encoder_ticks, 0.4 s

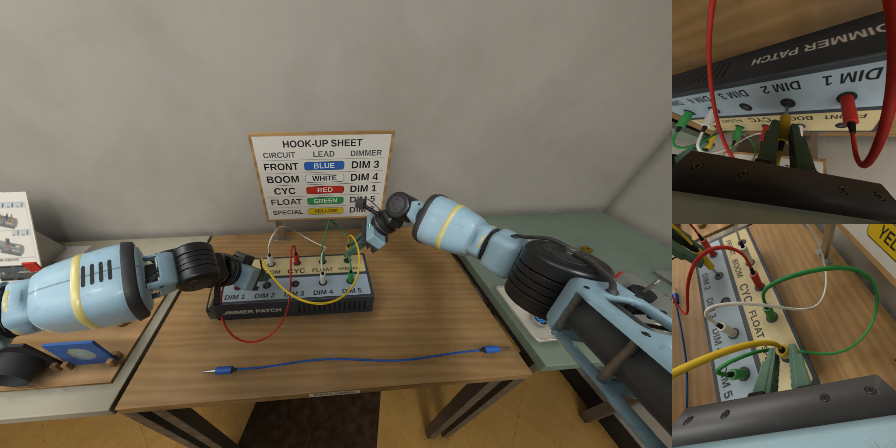R joints 94 22 -83 52 111 -59 -59, 658 -93 127, 14 61 -78, 98 -21 1, 15. L joints 98 46 -97 104 55 -46 41, 576 160 126, 53 -32 -78, 51 86 0, 15. Torso joints 467. Base. Camera 161 -7 600, 80 -7 -60, -8 -100 0
3122,2298,1104,2645,3311,1378,1380,15,3166,2572,949,3235,2670,1524,2515,15,467,0,0,2048

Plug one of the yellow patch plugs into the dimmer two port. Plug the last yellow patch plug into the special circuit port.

3122,2298,1103,2644,3309,1378,1381,0,3164,2572,948,3234,2667,1522,2516,0,467,0,0,2048
